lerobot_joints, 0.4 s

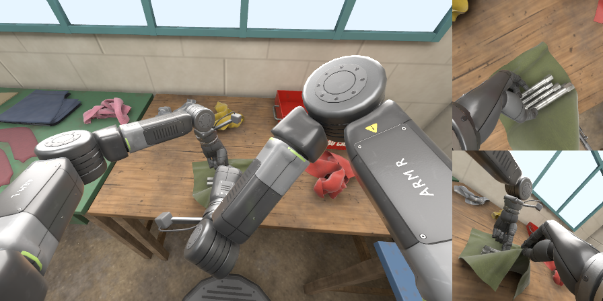R joints 103 -10 -123 125 -140 115 -32, 370 26 937, 54 -7 -84, 83 -11 55, 0, tips 14 41 125, 21 51 126, 4 50 126, -13 47 121, -27 49 109. L joints 75 24 -86 76 92 -76 57, 453 33 841, -70 -29 -65, -69 8 71, 32, tips 15 -15 124, 15 -81 125, 6 -43 74, -10 -40 66, -21 -39 60. Torso joints 291. Base. Head 4 46. Camera 94 7 1380, 66 5 -75, 7 -100 0
{"right_j1.pos": 103.5, "right_j2.pos": -10.3, "right_j3.pos": -123.4, "right_j4.pos": 125.4, "right_j5.pos": -140.2, "right_j6.pos": 115.3, "right_j7.pos": -32.1, "right_grip.pos": 0, "right_thumb_x.pos": 14.1, "right_thumb_y.pos": 40.5, "right_thumb_z.pos": 125.1, "right_index_x.pos": 21.1, "right_index_y.pos": 50.7, "right_index_z.pos": 125.7, "right_middle_x.pos": 3.6, "right_middle_y.pos": 50.0, "right_middle_z.pos": 126.3, "right_ring_x.pos": -12.7, "right_ring_y.pos": 47.0, "right_ring_z.pos": 121.4, "right_little_x.pos": -27.2, "right_little_y.pos": 48.9, "right_little_z.pos": 109.1, "left_j1.pos": 74.8, "left_j2.pos": 24.1, "left_j3.pos": -85.5, "left_j4.pos": 76.4, "left_j5.pos": 92.1, "left_j6.pos": -75.8, "left_j7.pos": 57.3, "left_grip.pos": 34, "left_thumb_x.pos": 14.5, "left_thumb_y.pos": -14.6, "left_thumb_z.pos": 124.3, "left_index_x.pos": 15.1, "left_index_y.pos": -80.7, "left_index_z.pos": 125.4, "left_middle_x.pos": 6.1, "left_middle_y.pos": -43.2, "left_middle_z.pos": 74.5, "left_ring_x.pos": -9.6, "left_ring_y.pos": -40.4, "left_ring_z.pos": 65.8, "left_little_x.pos": -21.0, "left_little_y.pos": -39.5, "left_little_z.pos": 59.6, "t1.pos": 291.3, "forward.pos": 0.0, "left.pos": 0.0, "turn_left.pos": 0.0, "pan.pos": 4.0, "tilt.pos": 46.0}

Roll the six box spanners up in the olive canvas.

{"right_j1.pos": 103.8, "right_j2.pos": -11.8, "right_j3.pos": -124.0, "right_j4.pos": 125.5, "right_j5.pos": -138.9, "right_j6.pos": 115.4, "right_j7.pos": -30.3, "right_grip.pos": 0, "right_thumb_x.pos": 17.5, "right_thumb_y.pos": 66.5, "right_thumb_z.pos": 113.8, "right_index_x.pos": 19.5, "right_index_y.pos": 36.5, "right_index_z.pos": 120.0, "right_middle_x.pos": 4.9, "right_middle_y.pos": 41.5, "right_middle_z.pos": 122.3, "right_ring_x.pos": -12.6, "right_ring_y.pos": 47.1, "right_ring_z.pos": 121.1, "right_little_x.pos": -27.3, "right_little_y.pos": 48.8, "right_little_z.pos": 109.1, "left_j1.pos": 74.5, "left_j2.pos": 25.4, "left_j3.pos": -85.8, "left_j4.pos": 79.5, "left_j5.pos": 91.7, "left_j6.pos": -75.5, "left_j7.pos": 59.2, "left_grip.pos": 38, "left_thumb_x.pos": 14.6, "left_thumb_y.pos": -11.9, "left_thumb_z.pos": 124.3, "left_index_x.pos": 15.1, "left_index_y.pos": -83.5, "left_index_z.pos": 125.4, "left_middle_x.pos": 6.1, "left_middle_y.pos": -43.1, "left_middle_z.pos": 74.5, "left_ring_x.pos": -9.6, "left_ring_y.pos": -40.4, "left_ring_z.pos": 65.8, "left_little_x.pos": -21.2, "left_little_y.pos": -39.5, "left_little_z.pos": 59.3, "t1.pos": 291.2, "forward.pos": -0.1, "left.pos": 0.1, "turn_left.pos": 0.0, "pan.pos": 4.1, "tilt.pos": 46.1}
